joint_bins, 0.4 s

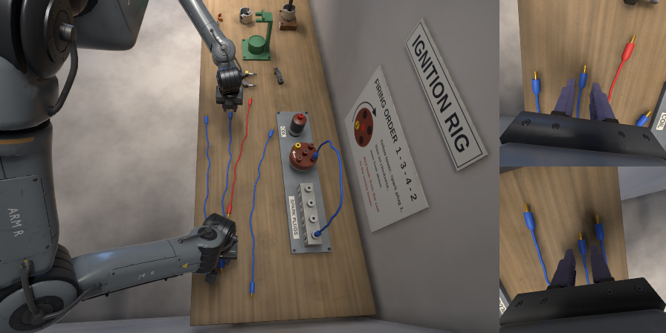R joints -17 41 -28 91 -31 -58 -26, 221 -361 67, 0 -20 -98, -100 -5 1, 28. L joints -8 30 -48 92 -22 -72 -16, 211 205 66, -1 21 -98, 100 1 0, 28. Torso joints 739. Base. Camera 263 -459 925, 4 43 -90, 100 4 6

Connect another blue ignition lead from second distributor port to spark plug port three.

137 123 118 111 139 135 121 76 135 126 118 112 135 139 127 76 128 128 128 128
